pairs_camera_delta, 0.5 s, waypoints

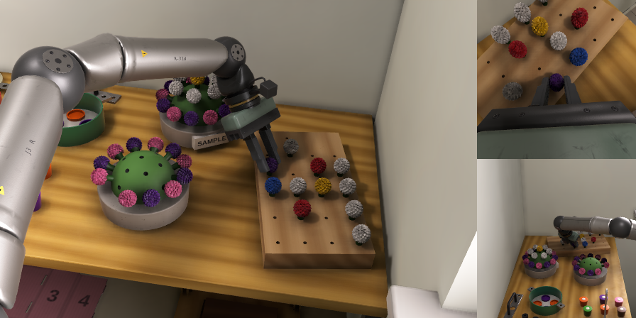R 61 6 1068, 38 90 21, -68 43 -59, 25. Camera 736, 4 -78 -62

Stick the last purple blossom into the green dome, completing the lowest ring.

position x=+2 y=-28 z=-23 rotation rx=+0.1 ry=-0.1 rz=+0.1 grip=-6
